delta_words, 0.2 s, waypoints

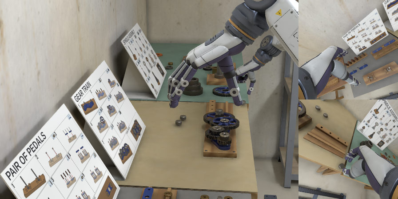R 384 665 1977, 0 100 0, -97 0 24, 30, tips 15 24 125, 24 69 126, 6 69 126, -10 40 66, -22 39 60. L 101 310 880, 0 100 0, 99 0 -13, 96, tips 15 12 123, 21 -106 124, 4 -106 125, -13 -107 122, -28 -104 102. Base. Camera 727, -1 33 94, 100 2 0

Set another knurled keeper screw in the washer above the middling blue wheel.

R left 1 down 12 away 1 open 4t500498500i500502500m500502500r500500500l500500500 L right 0 B500500500
